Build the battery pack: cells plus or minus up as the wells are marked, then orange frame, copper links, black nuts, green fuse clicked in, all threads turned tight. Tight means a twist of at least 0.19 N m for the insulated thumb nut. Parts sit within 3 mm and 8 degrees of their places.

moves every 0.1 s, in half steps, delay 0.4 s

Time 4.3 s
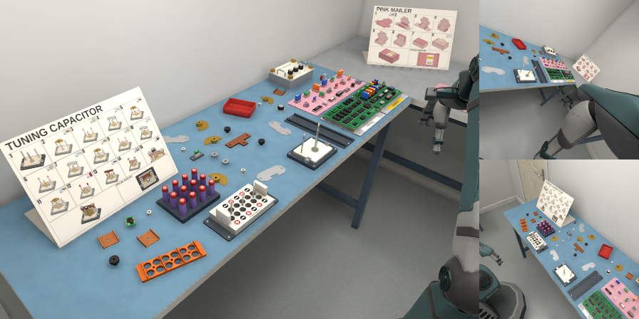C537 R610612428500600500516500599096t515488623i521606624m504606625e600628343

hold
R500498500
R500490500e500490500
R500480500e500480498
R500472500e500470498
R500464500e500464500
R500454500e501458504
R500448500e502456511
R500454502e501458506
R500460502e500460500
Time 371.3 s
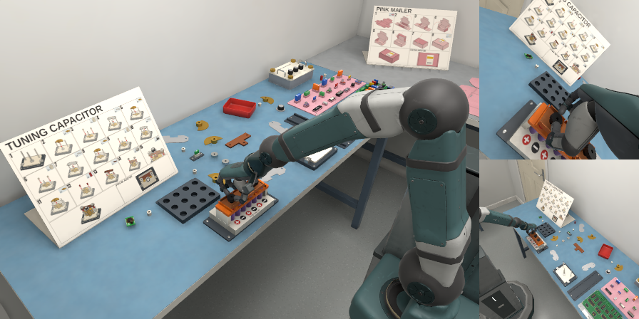C537 R500677441500600500423500564010t518530606i518564608m506544563e578570380

Rt489503500i510496500m500500502
Rt496505499i504494499
Rt503509499i497491498
Rt508512497i494488496m500500501
Rt508508498i494491496
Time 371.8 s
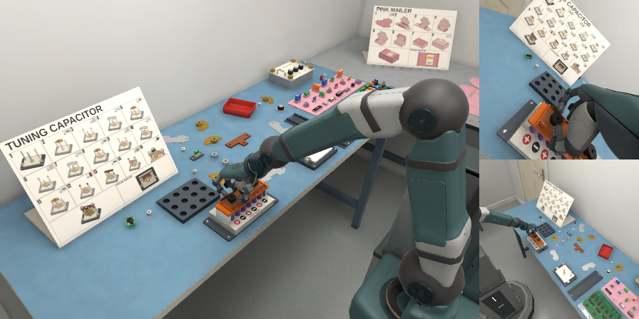C537 R500677441500600500423500564013t509528607i526567608m506544567e578570380

Rt508507498
Rt508507497
Rt510507496i495492495
Ri494492495m500500501
Rt511507495
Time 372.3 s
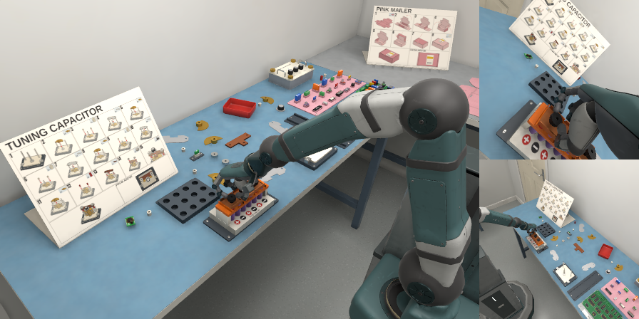C537 R500677441500600500423500564003t506534607i529561608m506544569e578570380

Rt512507495i495492496
Rt512508495
Rt512508495i498491496
Rt508497499i497501500
Rt508496499i498504500
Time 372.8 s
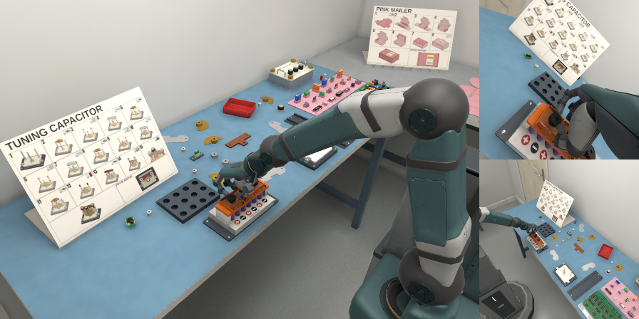C537 R500676441500600500423500564005t508533607i523562608m506544570e578570380

Rt508495499i499506500
Rt501497499i502505500
Rt494499500i507501500
Rt489502500i511497500
Rt488503500i511495500
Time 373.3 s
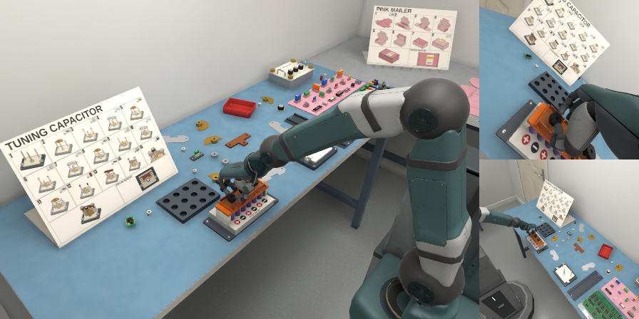C537 R500677441500600500423500564009t515530607i518564608m506544570e578570380

Rt492504500i506495500
Rt500507499i500492498
Rt506511498i495490497
Rt508512497i494489496
Rt507507498i494492496
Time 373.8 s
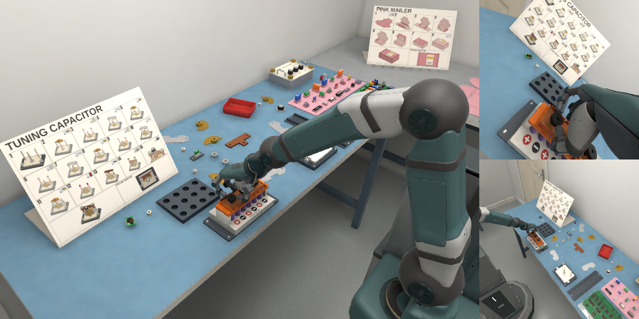C537 R500677440500600500423500564011t507529606i528566608m506544570e578570380

Rt508507498
Rt509506497i494492495
Rt510506496i494492495
Rt511506496i494492495
Rt512507496i494492495
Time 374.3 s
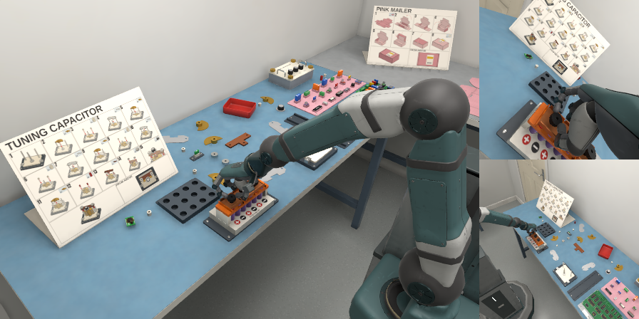C537 R500677441500600500423500564003t507535607i529560608m506544570e578570380

hold
Rt511508495i496490495
hold
Rt507497499i497501499
Rt505496499i498504499
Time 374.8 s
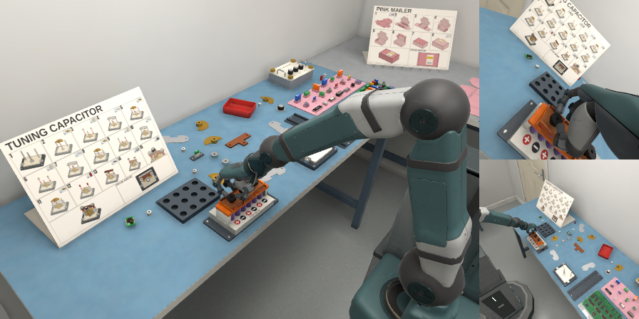C537 R500676440500600500423500564006t509533607i523564609m506544570e578570380

Rt502496499i500505499
Rt496498500i505503500
Rt491500500i510499500
Rt488502501i512496500
Rt490504500i508495499
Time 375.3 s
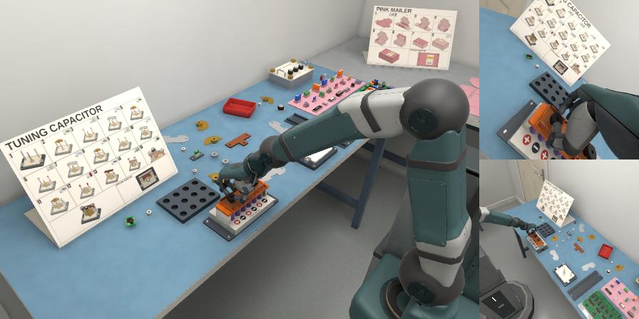C537 R500677440500600500423500564010t517529606i518565608m506544570e578570380

Rt497506500i502493499
Rt504510498i496490497
Rt508512497i494489496
Rt508508498
Rt508507497i494491496
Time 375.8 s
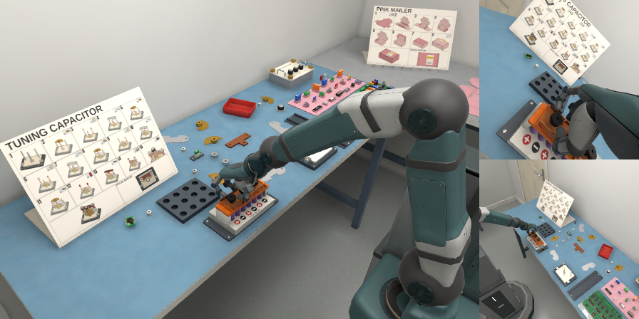C537 R500677441500600500423500564010t505529607i530565608m506544570e578570380

Rt509506496
Ri493492495
Rt511507496
Rt512507495i495492495
Ri496492496
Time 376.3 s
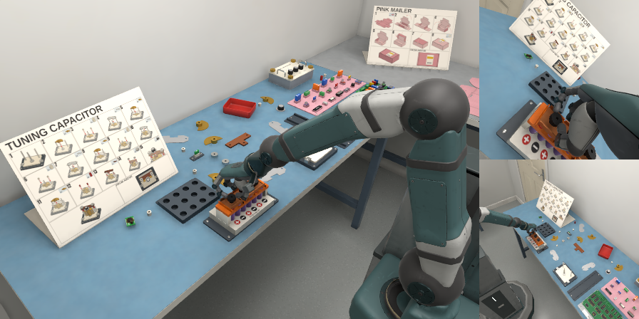C537 R500677441500600500423500564003t506535607i529561609m506544570e578570380

Rt512508495i496492496
Rt513508495
Rt511506496i499492496
Rt510501498i500498498
Rt509496499i499504500
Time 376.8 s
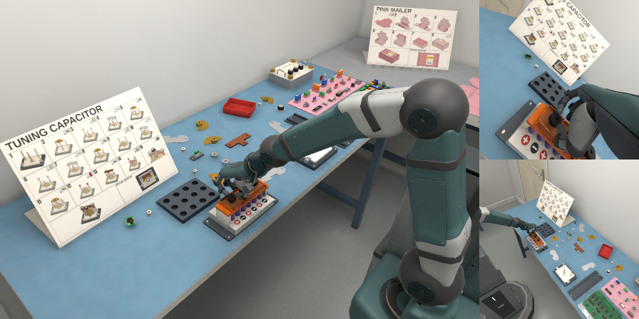C537 R500677441500600500423500564005t508533607i522563608m506544570e578570380

Rt509494499i499506500
hold
Rt502498500
hold
hold
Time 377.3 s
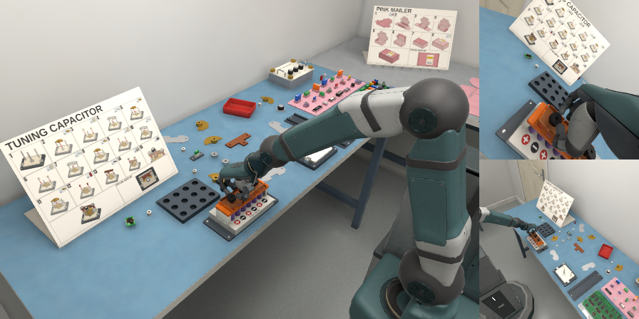C537 R500677441500600500423500564008t510531607i518564607m506544570e578570380

Rt500499500m500500501
Rt499498501m500499504
hold
R500498500
R500490500
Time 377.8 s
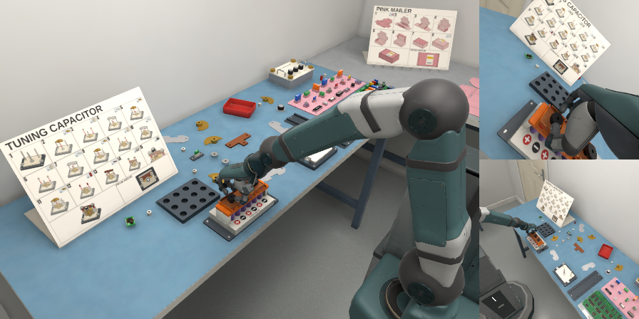C537 R500677440500600500423500564015t518527606i517569608m506544570e578570380

R500478500
R500464500
R500456500
R500460500
R500470500
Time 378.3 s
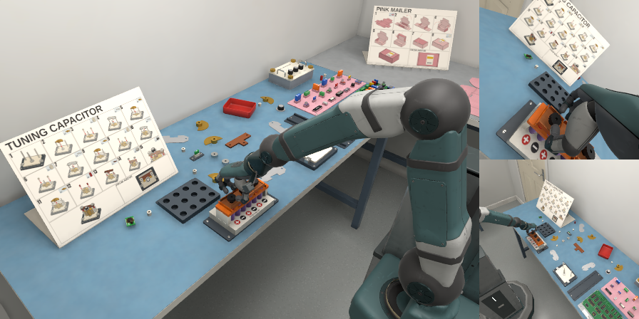C537 R500675441500600500423500564016t517525607i517569608m506543574e579570380

R500484500
hold
hold
hold
B502500498
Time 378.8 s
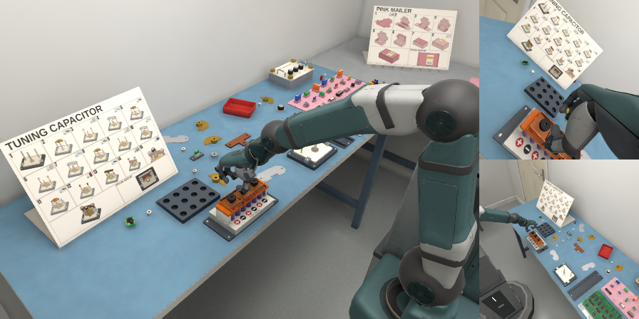C537 R500666441500600500423500564016t517525607i517569608m506543574e583569376

B508500493
B518500485
B527499476
B536499468
R500500502 B544499463
B551498458
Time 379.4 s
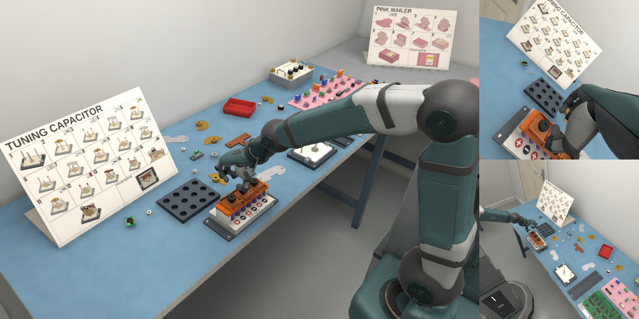C537 R500666441500600500424500565016t517525607i517569608m506543574e582568375

B556497451
B561497447
B565497446
B568496443
B569496441
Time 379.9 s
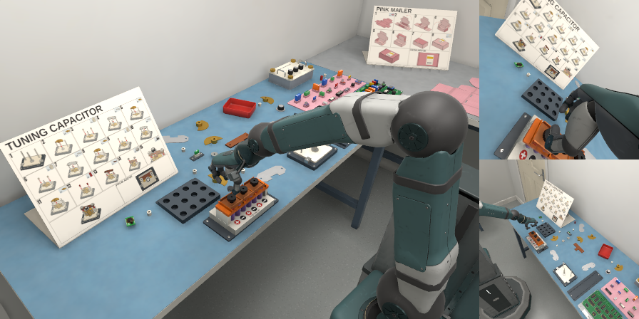C537 R494666439500600500433500574016t517525607i517569608m506543574e568569364

B569496442
B567496444
B564496445
B560497449
B556497454
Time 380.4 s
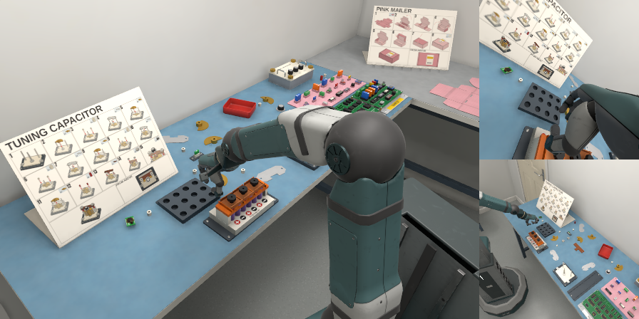C537 R485666438500600500450500587016t517525607i517569608m506543574e540569348

B550498458
B543498464
B534498471
R502500500 B526499479
B516499488
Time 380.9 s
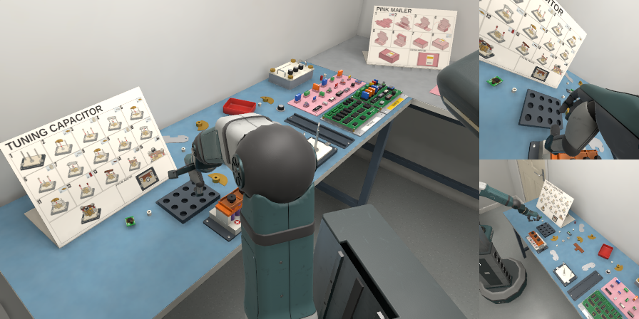C537 R476666438500600500467500594016t517525607i517569608m506543574e511569340

R500500500 B507499494
hold
hold
hold
hold
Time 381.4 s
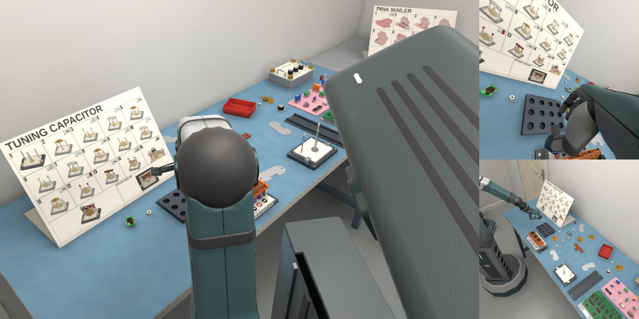C537 R469666439500600500478500598016t517525607i517569608m506543574e496569337

hold
hold
hold
R501500506500504502500t500499500i500501500 B500500500
R503500513499508506500
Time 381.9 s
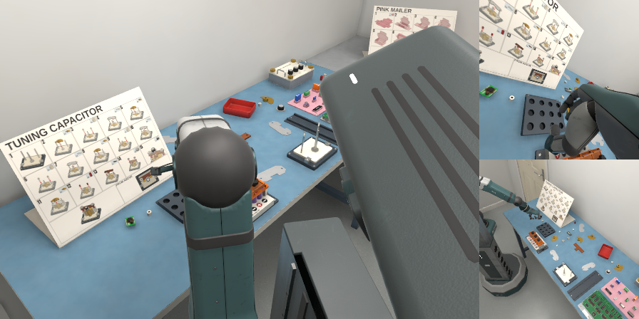C537 R470666439500600500479500598016t517525607i517569608m506543574e496569338

R506502522498516510500
R508504530499522514500
R510504539499526516500
R511504543500528518500
R513504544502530519500
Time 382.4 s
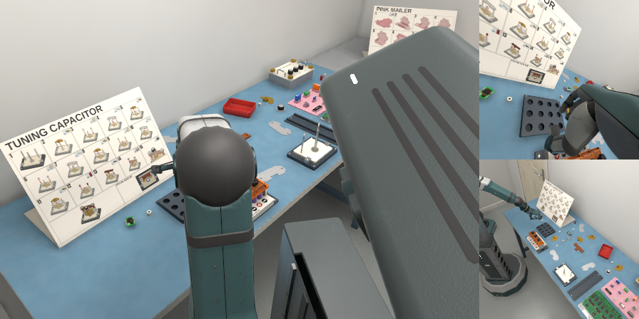C537 R470666441498600500482500598017t517524607i517570608m506543574e496569339

R514504542502530519500
R512504541502528521500
R511504543504528521500
R514506542506528522500
R513504544508528522500
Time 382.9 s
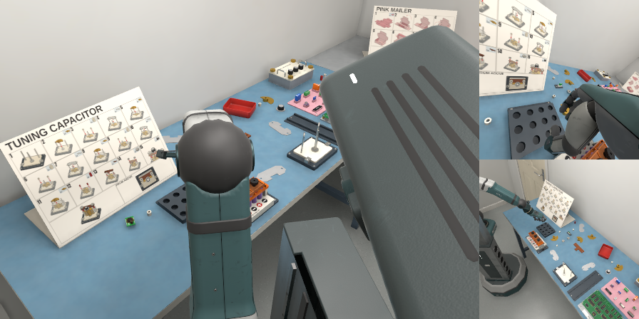C537 R472667451483598501506500600017t517524607i517570608m506543574e495571346

R513506544509526522500
R513506544509526522500
R513506546511526523500
R512506548513524523500
R514506550515522524500
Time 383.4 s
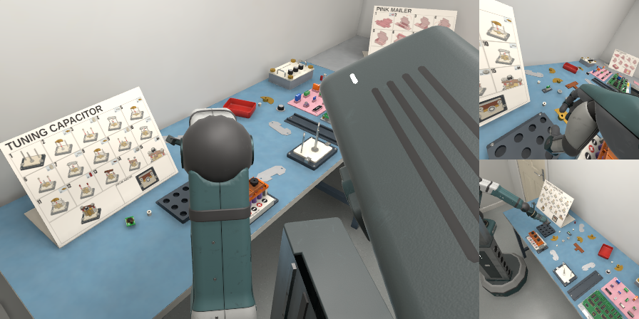C537 R474668463465593512533500594017t517524607i517570608m506543574e495574354

R513508552515522524500
R515508554517520524500
R514508558520520523500
R516512561520518523500
R516516561520516523500
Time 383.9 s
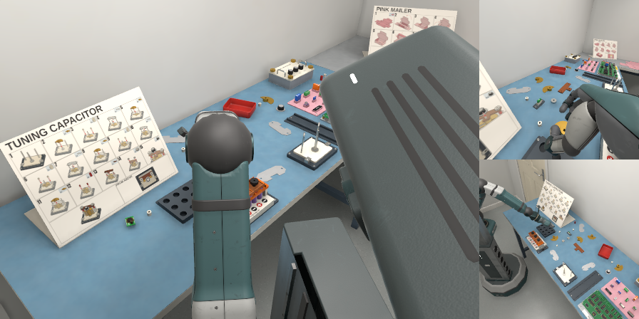C537 R477669477451581532554500584017t517524607i517570608m506543574e496578362

R512522550517512518500
R509526537514508513500
R508524522509506508500
R504520511
R502512502
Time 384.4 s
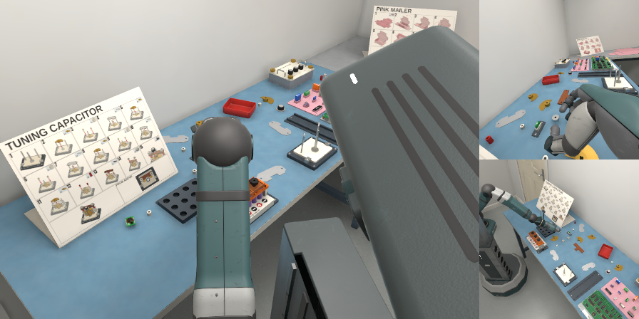C537 R480671494442562553568500574017t517524607i517570608m506543574e496587374

hold
R502500500500500500500
hold
R500500502
R492508510
